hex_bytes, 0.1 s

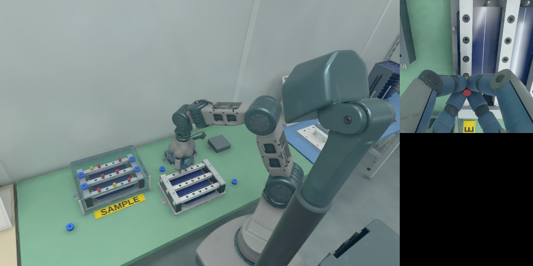R -3 810 741, -1 100 0, -25 0 -97, 8, tips 0 -12 157, 13 0 157, 0 14 158, -13 0 157. Base. Camera 921, 6 64 76, 100 -10 0

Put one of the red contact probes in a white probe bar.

7F17F781B7E6802800FFF800800800800800800800800800800800800800800800
